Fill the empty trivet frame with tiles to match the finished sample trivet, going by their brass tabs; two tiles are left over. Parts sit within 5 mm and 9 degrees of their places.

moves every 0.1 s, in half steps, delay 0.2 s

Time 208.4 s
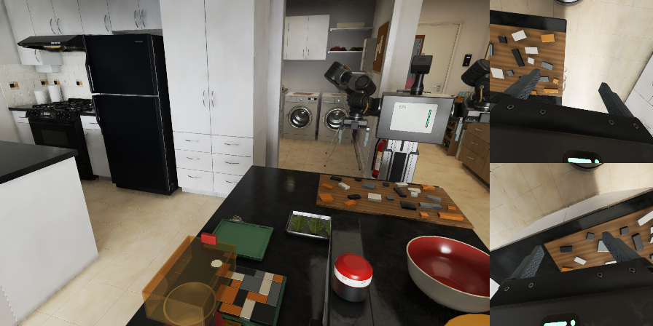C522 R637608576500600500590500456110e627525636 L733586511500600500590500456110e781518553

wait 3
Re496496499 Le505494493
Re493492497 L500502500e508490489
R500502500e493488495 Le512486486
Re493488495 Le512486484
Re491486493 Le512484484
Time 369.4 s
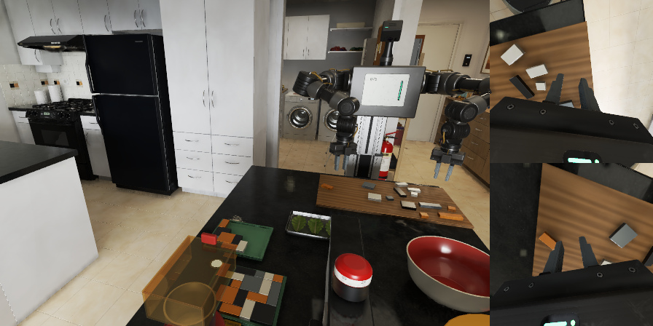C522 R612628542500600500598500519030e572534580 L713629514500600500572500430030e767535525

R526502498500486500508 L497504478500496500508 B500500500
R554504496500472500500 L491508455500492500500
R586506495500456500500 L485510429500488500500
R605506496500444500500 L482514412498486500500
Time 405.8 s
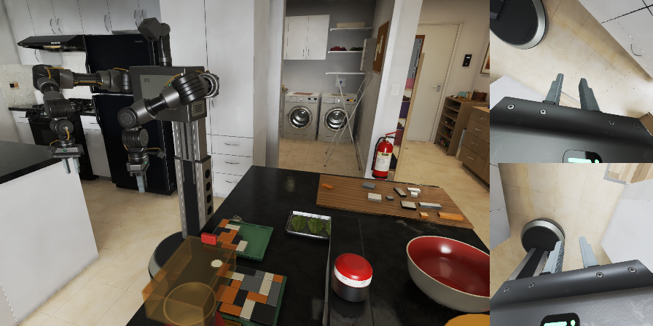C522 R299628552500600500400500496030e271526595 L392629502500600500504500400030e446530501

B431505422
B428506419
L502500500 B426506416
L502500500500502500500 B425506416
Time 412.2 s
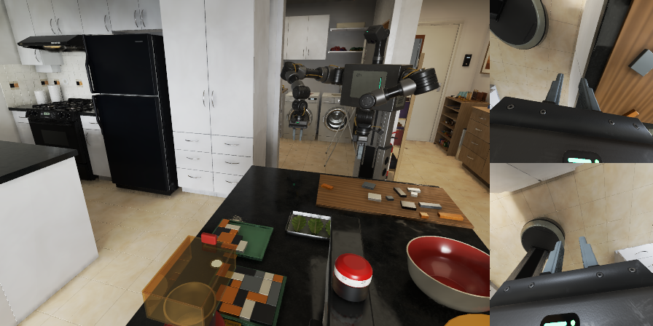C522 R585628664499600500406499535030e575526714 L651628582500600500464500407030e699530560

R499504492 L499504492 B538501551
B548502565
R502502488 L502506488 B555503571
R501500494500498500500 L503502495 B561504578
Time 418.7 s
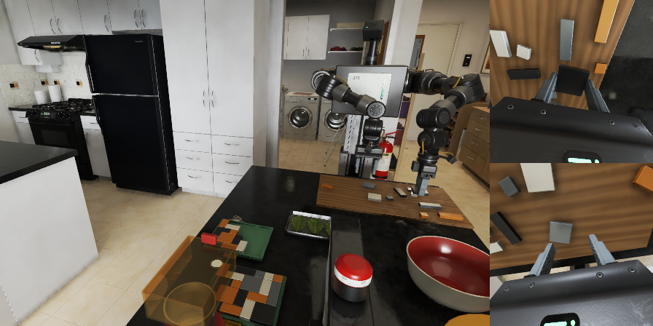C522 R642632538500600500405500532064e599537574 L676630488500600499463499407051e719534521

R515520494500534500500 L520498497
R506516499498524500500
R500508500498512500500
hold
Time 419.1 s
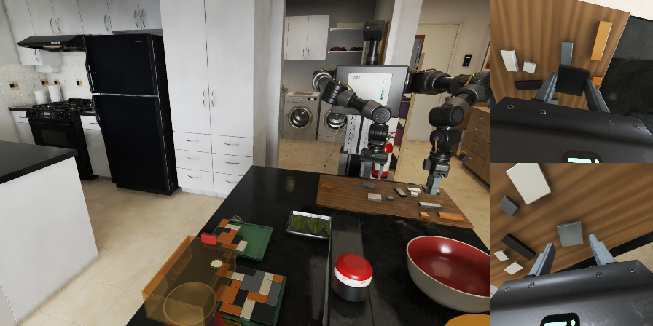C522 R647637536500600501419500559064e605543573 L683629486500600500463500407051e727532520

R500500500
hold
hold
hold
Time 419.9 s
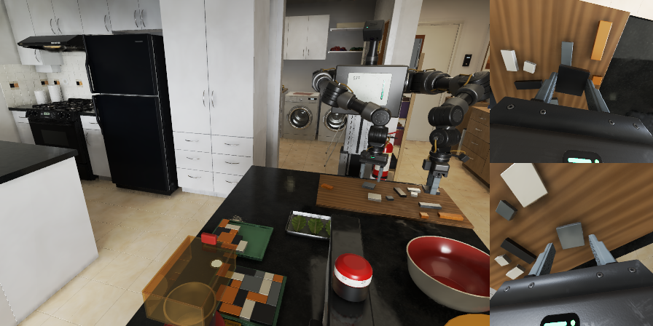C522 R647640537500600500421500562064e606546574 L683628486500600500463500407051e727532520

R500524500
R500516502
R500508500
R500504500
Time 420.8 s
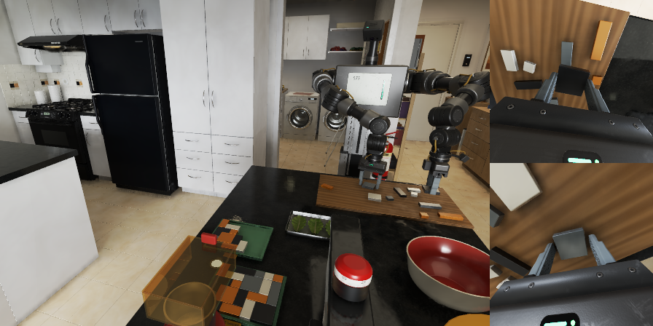C522 R647648536500600500422500562064e608552574 L683629486500600500463500407051e727532520

hold
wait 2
R500496500
R498476500
R496452503 L499498504e500494500
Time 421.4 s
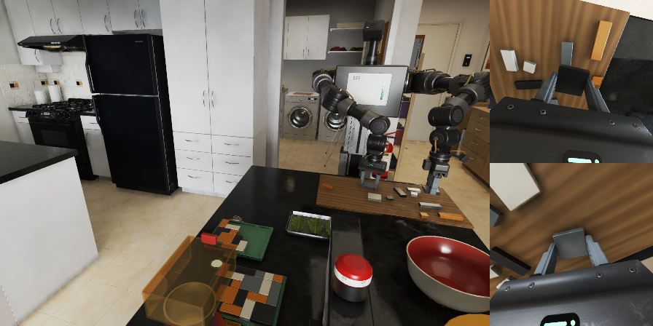C522 R647648536500600500422500562051e608552574 L683628486500600500463500407051e727532520

R481426507 L496498527e508492501
R464416514e447424500 L490498554e520490497
R436426520e426424508 L483498586e526492498
R416450531e409442516 L480498604e522494499
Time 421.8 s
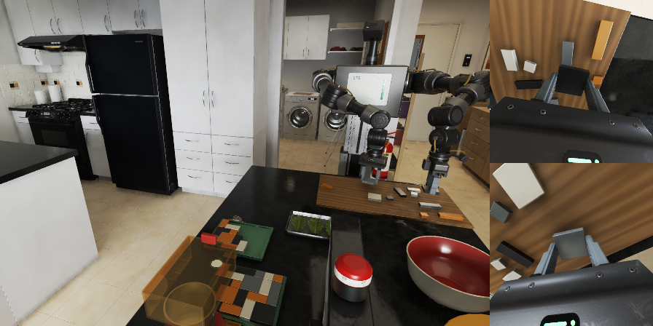C522 R646640537500600500422500562051e604546574 L683629488500600500463500407051e728531520

R402472536e400470524 L478496603e510496500
R396488537e400484532 L481498588e504498499
R396498535e402492536 L486500565
R396500535e407490541 L493500544
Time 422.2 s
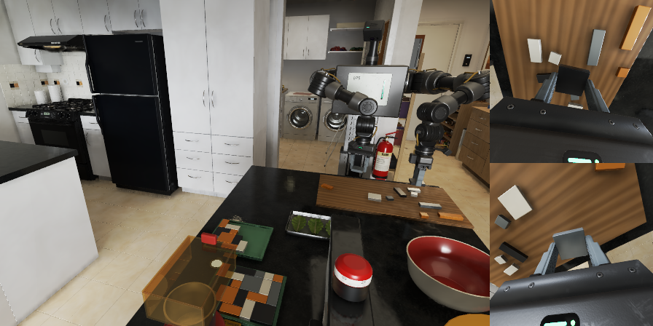C522 R628628543500600500422500562051e582534579 L679628508500600499463499407051e731530520

R400500534 L496500523502500502500
R400500536
R398498536
R400500536
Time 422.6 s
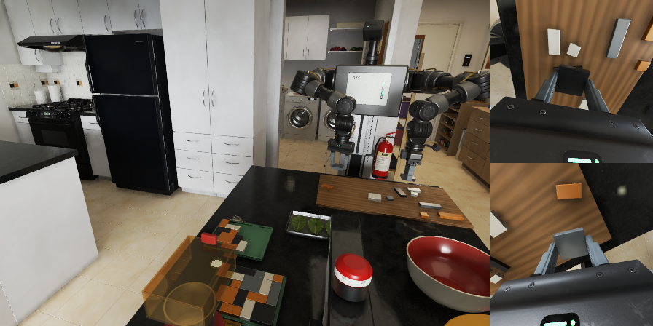C522 R610628549500600500422500562051e568533585 L677628516500600500463500407051e731530520

R408500533
R425500526
R444498519
R463498512
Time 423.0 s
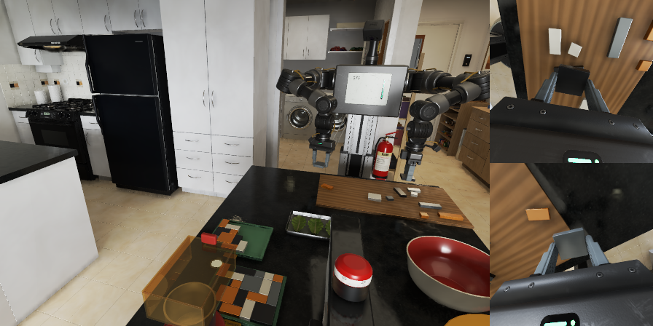C522 R588628557500600500422500562051e551532598 L677628516500600500463500407051e731530520

R483498507
R494500503
hold
hold
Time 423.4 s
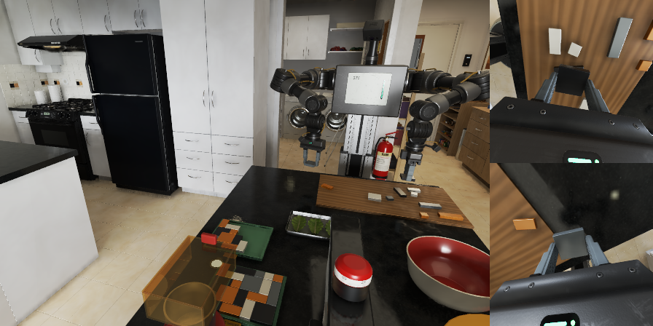C522 R582628559500600500422500562051e548531601 L677628516500600500463500407051e731530520

hold
hold
hold
R502498500
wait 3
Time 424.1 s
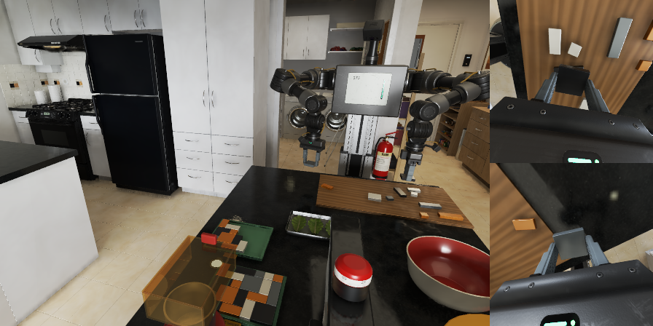C522 R582628559500600500422500562051e548531601 L677628516500600500463500407051e731530520

B497500497
B488500486
B475501471
R500496510 L499494508 B461502456
B450502445
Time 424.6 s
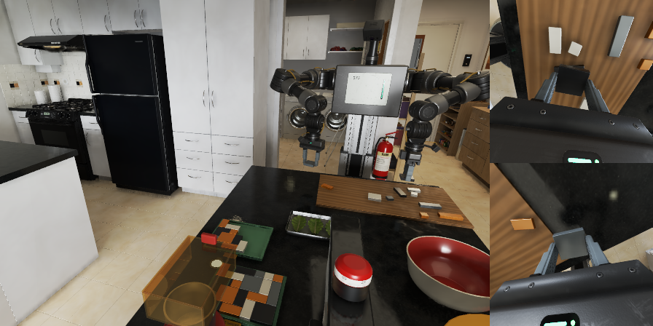C522 R581629561500600501423500563051e548531605 L676629517499600501461500408051e730530521

B443503437
R506494511 L504494512 B438504429
R505496503 B435504426
B436504429
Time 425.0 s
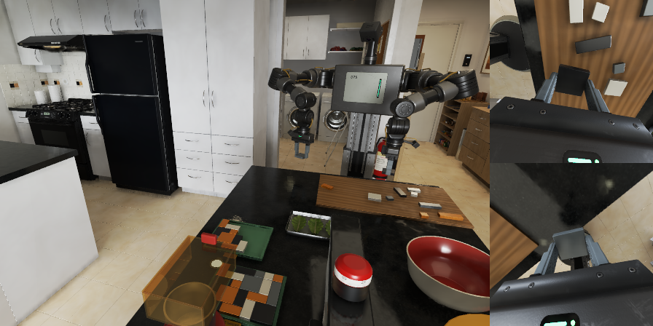C522 R576629596500600500433500574051e550531643 L663628537500600500448500415051e718530532

B440504433
B447503439
B457502453
R499500496 B468501466
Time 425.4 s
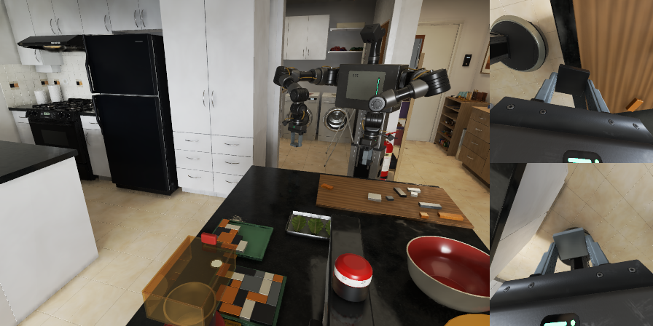C522 R580628648500600500452500588051e568532705 L651628571500600500429500429051e701531555

R498502490 L501502492 B482501481
B495500492
R496504488 L498506488 B506500493
B514500485
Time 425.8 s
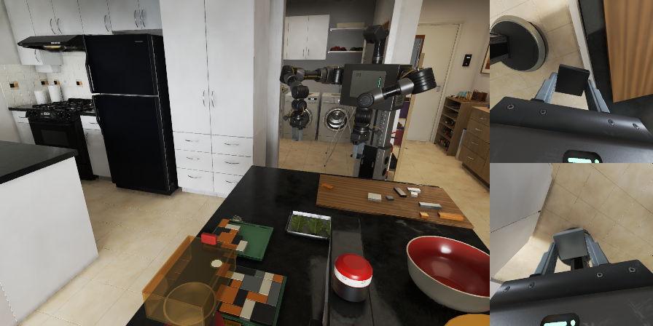C522 R586628668500600499460500592051e575532720 L650627585499600500423499436051e699530562

B521500475
L495498507 B528500466
B534499459
R496502503 B541498452
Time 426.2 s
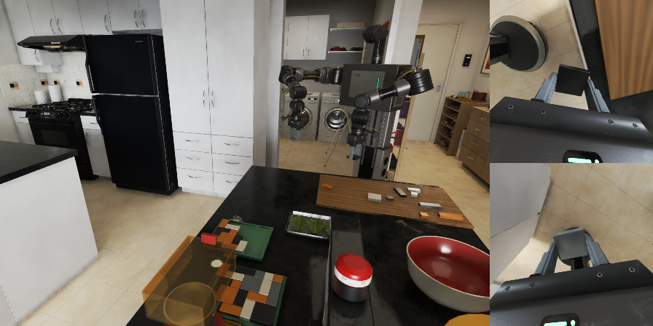C522 R579628669500600500464500593051e570532723 L640628583499600501421500439051e684530558

B547498446
L496502499 B552498442
L496500501 B557497436
R498500502 B561496431
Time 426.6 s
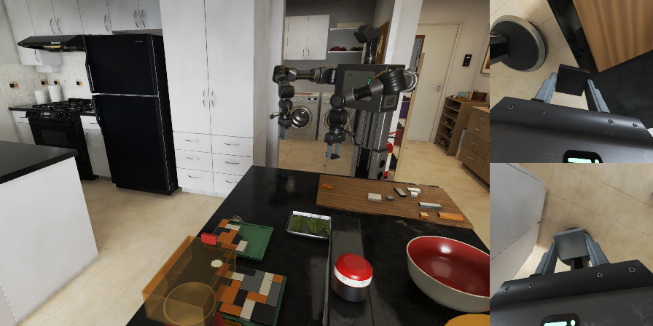C522 R563628678500600500476500597051e562532732 L613628586500600500414500449051e657530555

B565496426
B567495424
R498500502 B569495421
B571494420
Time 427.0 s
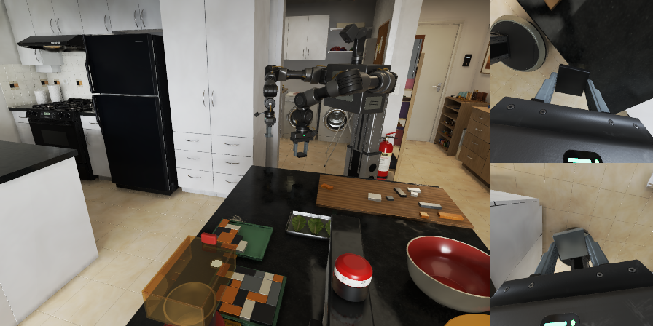C522 R536628698500600500498500600051e546532755 L564628597500600501405500470051e594530559

L500498502498502500500 B572494421
L501498504 B571494422
B570495424
B568495425
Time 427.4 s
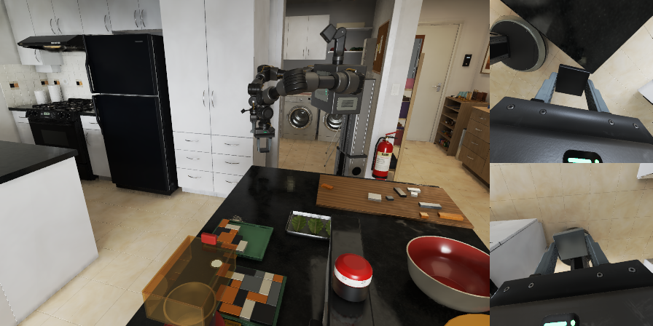C522 R517628723500600500519500598051e539532773 L522628618500600501400500491051e550530572

B566495428
B563495430
B559496436
B553496442
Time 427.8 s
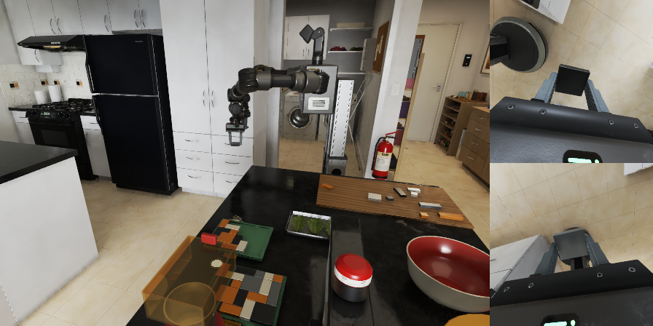C522 R501628753500600500541500591051e534532797 L483628649500600500401500514051e500530599

B548497448
L506496497 B543497453
B537498461
R502498498 B530498468
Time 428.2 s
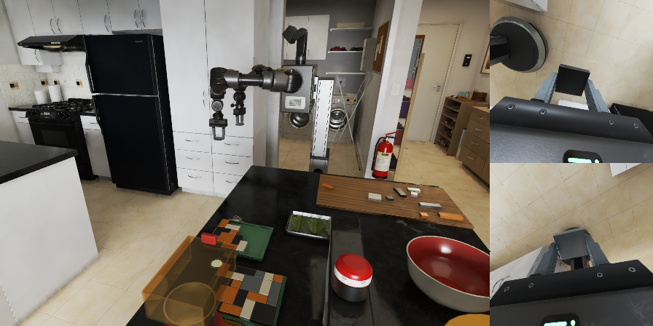C522 R494629779500600500556500583051e534532816 L457629681500600500405500532051e465530628

L501498496500498500500 B523499476
B516499483
R503496493 B509499491
hold
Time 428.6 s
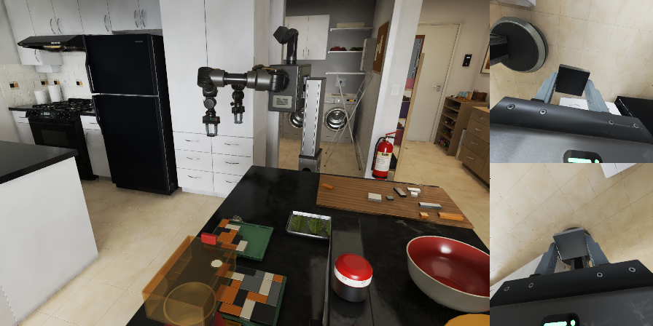C522 R491629795500600500564500577051e535532827 L445629700500600500409500540051e448530646

R501496496 L503498495 B503499502
B507499506
B512499512
B515499519
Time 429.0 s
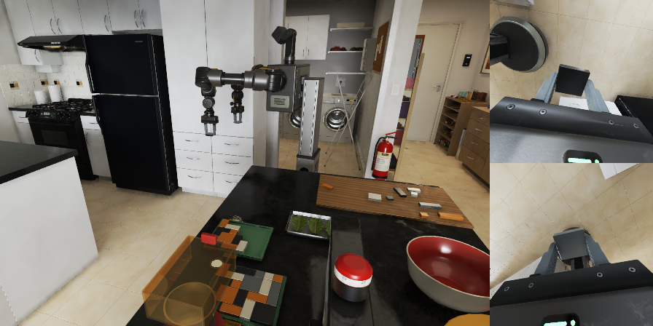C522 R490628796500600500565500576051e532532829 L443628702500600500409500541051e444530649

B520500525
L497500496 B524500531
R499498496 B527500536
B531501542
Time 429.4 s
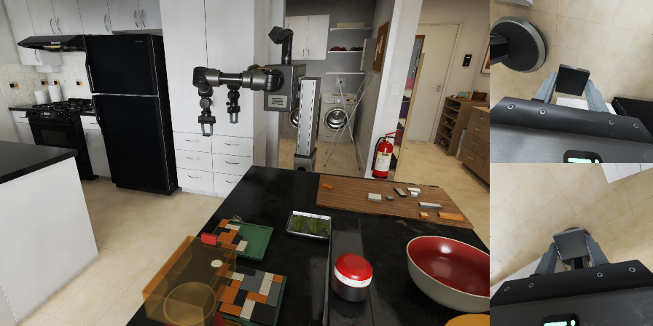C522 R480629796500600500562500578051e522532829 L437628700500600500407500537051e441530646

R498500498 L500500500 B535501548
B539502551
B543502555
B546503558
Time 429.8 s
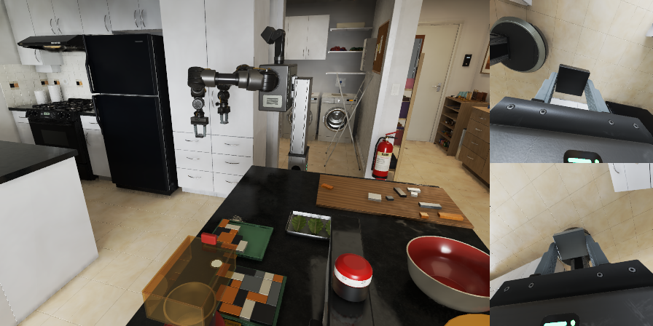C522 R460628790500600500554500584051e498532828 L426628690500600500404500528051e434530637

R500498498500498500500 B549503561
B551504563
B554504565
L501500496 B558505569
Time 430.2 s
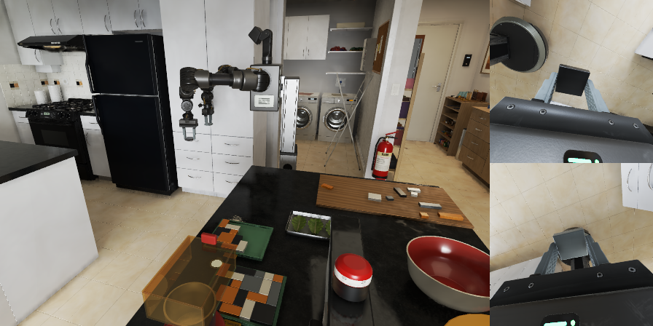C522 R424628775500600500538500592051e450532817 L408628671500600500401500511051e426530618

L499500496 B561505570
B563505571
R499500496 B564505572
B566506574
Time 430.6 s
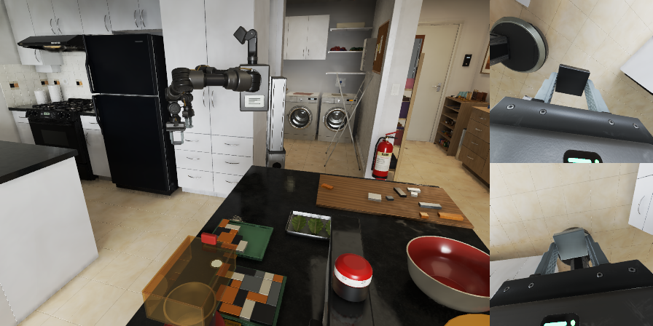C522 R393628754500600500521500598051e416532803 L396628649500600500400500494051e422530602

B569506576
B569506575
B571506576
B572506578
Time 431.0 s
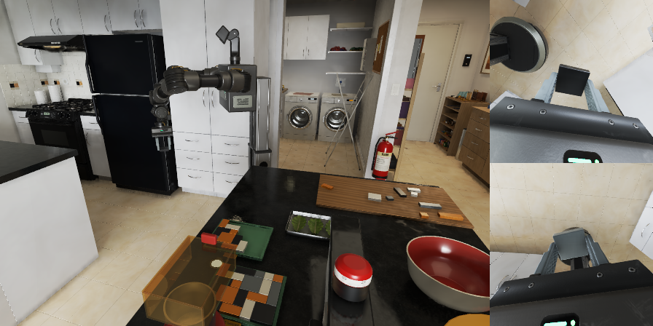C522 R358628720500600500499500600051e369532773 L383628619500600500404500472051e419530578

B573506579
B573507580
B573507580
B574507581
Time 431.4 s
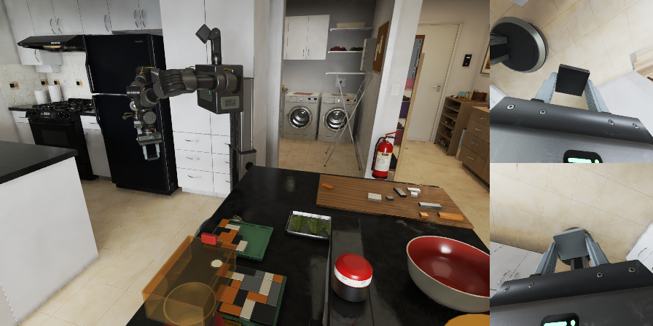C522 R329629676500600500476500597051e328532730 L378628583500600500413500450051e422530553

B574506579
B574506579
B573506580
B571506579
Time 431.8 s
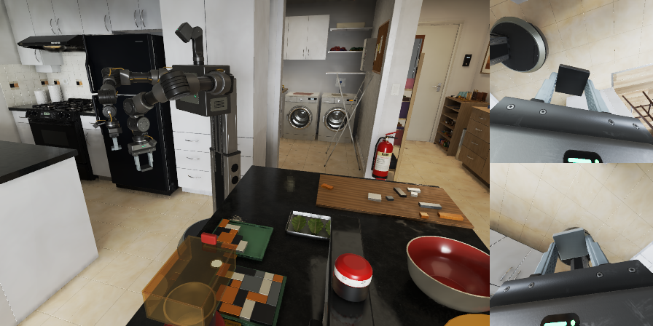C522 R311628625500600500453500588051e297532677 L381628547500600500428500431051e431530528

B570506577
B570506576
B569506574
B567505570
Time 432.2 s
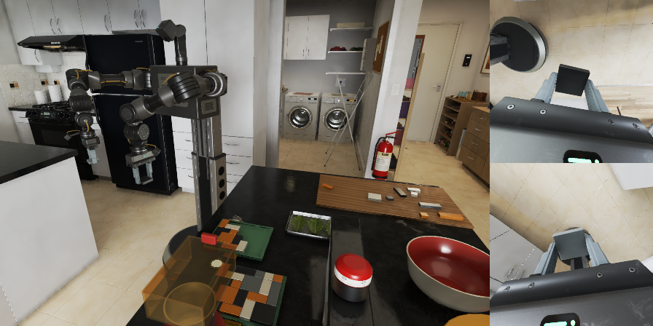C522 R306629572500600500433500574051e280532619 L393628513500600500447500415051e446530507

B566505569
B564505568
B560504564
B559504560
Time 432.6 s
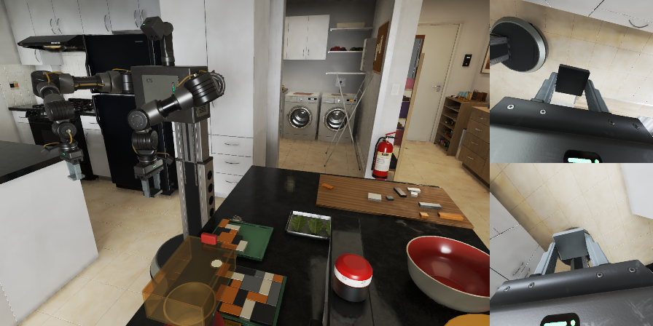C522 R313628522500600500418500557051e277532562 L411628484500600500467500405051e465530490

B555503557
B553503556
L498498502 B550503552
R500498502 B548502549
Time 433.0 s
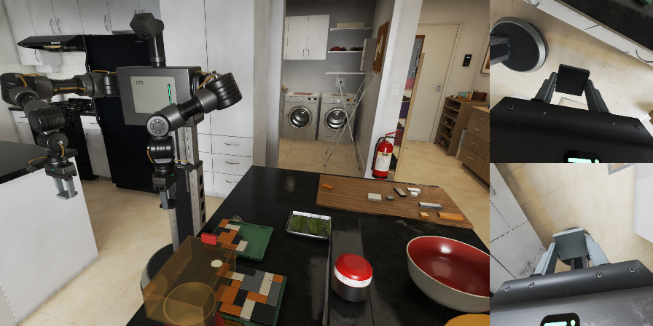C522 R329629480500600500408500540051e285532513 L432628463500600500487500401051e483530480

B544502544
B541502543
B538502539
B535501534
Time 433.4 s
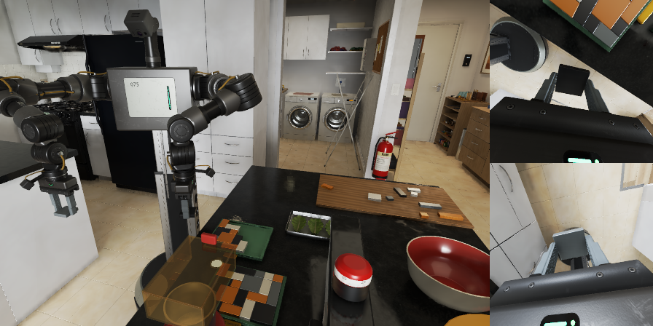C522 R347629450500600500403500525051e299532475 L452628449500600500502500400051e499530474

R498498502 B530501529
B526501526
B523500522
B519500518
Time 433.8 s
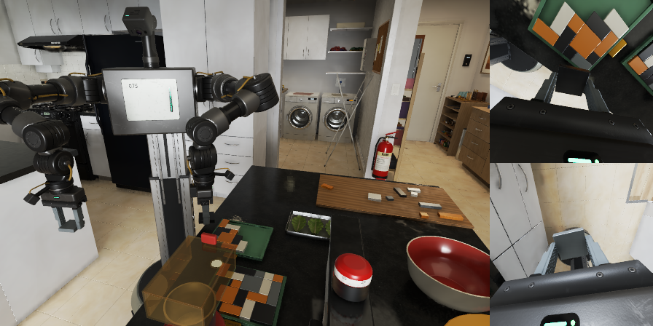C522 R365629428500600500401500512051e315532445 L469629440500600500515500401051e514530471

R498498502500502500500 L496498501 B515500514
B511500511
B507500508
hold
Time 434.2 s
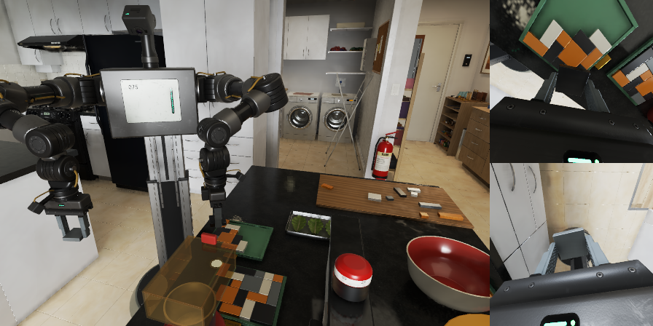C522 R372628419500600500400500508051e320532436 L476628437500600500520500402051e518530469

hold
hold
hold
hold
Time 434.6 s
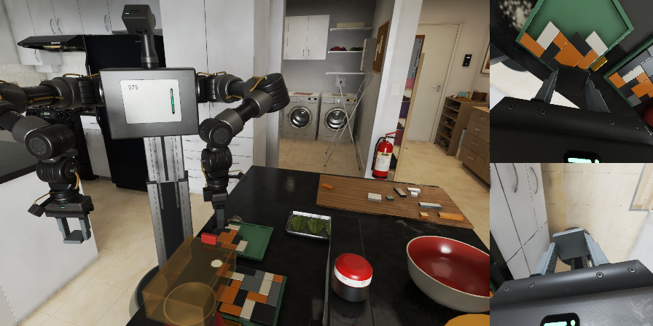C522 R374628418500600500400500507051e322532433 L477628436500600500521500402051e519530469

hold
hold
hold
hold
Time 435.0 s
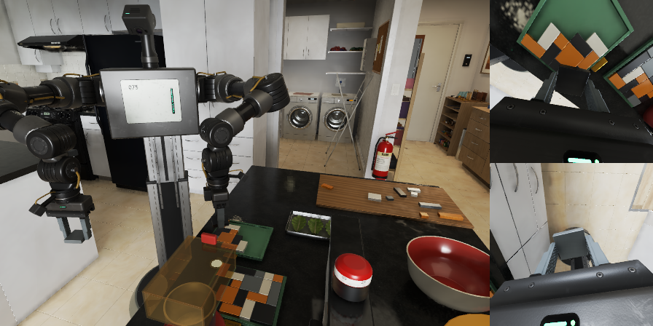C522 R374628417500600500400500507051e322532433 L477628436500600500521500402051e520530469

L518502497500510500500
L541508490500520500500
L564514484500530500500
L578518482500538500500
